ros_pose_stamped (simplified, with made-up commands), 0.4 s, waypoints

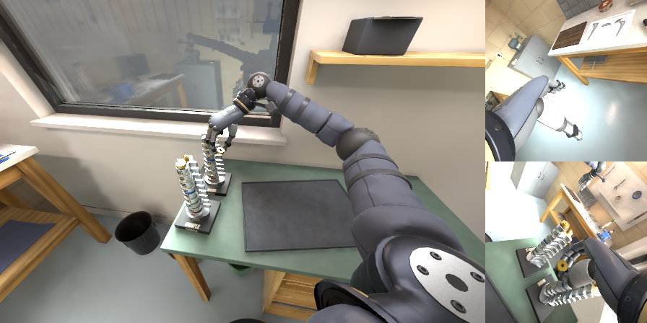R 543 -186 253, 6 19 -98, 0 98 19, 17, tips 14 31 124, 23 66 125, 6 60 124, -10 43 56, -22 42 50. L 494 671 309, 0 0 -100, 18 -98 0, 96, tips 15 12 123, 21 -104 125, 4 -107 125, -12 -107 122, -28 -104 102. Base. Head -29 39. Camera 125 -41 550, 68 -37 -63, -48 -88 0
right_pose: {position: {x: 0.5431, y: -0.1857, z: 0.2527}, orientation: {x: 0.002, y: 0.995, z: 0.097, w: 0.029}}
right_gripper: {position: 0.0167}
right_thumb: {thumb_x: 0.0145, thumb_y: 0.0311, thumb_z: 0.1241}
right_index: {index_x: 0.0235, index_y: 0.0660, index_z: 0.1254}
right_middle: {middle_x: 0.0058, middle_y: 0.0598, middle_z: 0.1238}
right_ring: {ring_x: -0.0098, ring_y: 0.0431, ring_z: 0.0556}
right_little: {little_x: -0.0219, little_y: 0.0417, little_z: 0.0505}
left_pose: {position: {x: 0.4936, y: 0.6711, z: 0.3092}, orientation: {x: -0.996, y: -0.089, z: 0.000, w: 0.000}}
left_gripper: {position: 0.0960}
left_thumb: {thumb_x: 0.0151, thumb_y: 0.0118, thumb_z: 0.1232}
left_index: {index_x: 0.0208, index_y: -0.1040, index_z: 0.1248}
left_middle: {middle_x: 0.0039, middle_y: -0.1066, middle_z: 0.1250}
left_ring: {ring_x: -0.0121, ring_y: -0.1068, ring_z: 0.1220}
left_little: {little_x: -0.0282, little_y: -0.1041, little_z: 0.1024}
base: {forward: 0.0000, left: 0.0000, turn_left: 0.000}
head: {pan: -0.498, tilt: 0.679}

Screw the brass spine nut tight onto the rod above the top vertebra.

right_pose: {position: {x: 0.6093, y: -0.1724, z: 0.3083}, orientation: {x: -0.017, y: 1.000, z: 0.007, w: 0.003}}
right_gripper: {position: 0.0021}
right_thumb: {thumb_x: 0.0166, thumb_y: 0.0467, thumb_z: 0.1193}
right_index: {index_x: 0.0218, index_y: 0.0542, index_z: 0.1216}
right_middle: {middle_x: 0.0058, middle_y: 0.0564, middle_z: 0.1223}
right_ring: {ring_x: -0.0099, ring_y: 0.0433, ring_z: 0.0554}
right_little: {little_x: -0.0212, little_y: 0.0409, little_z: 0.0513}
left_pose: {position: {x: 0.4936, y: 0.6714, z: 0.3089}, orientation: {x: -0.996, y: -0.089, z: 0.000, w: 0.000}}
left_thumb: {thumb_x: 0.0148, thumb_y: 0.0117, thumb_z: 0.1237}
left_index: {index_x: 0.0208, index_y: -0.1061, index_z: 0.1246}
left_middle: {middle_x: 0.0040, middle_y: -0.1066, middle_z: 0.1250}
left_little: {little_x: -0.0283, little_y: -0.1047, little_z: 0.1020}
head: {pan: -0.497, tilt: 0.679}
